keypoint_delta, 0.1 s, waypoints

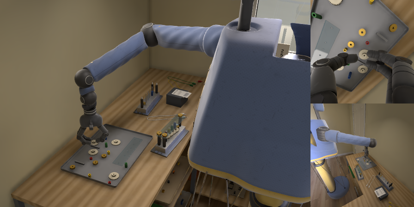R -310 1030 1377, 0 100 0, -99 0 -12, 20, tips 0 -22 159, 15 21 160, -15 20 160. Base. Camera 1127, 0 50 87, 100 -1 0

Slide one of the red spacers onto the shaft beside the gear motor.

R486545466498500497498500499t500499500i500500500m500500500 B500500499
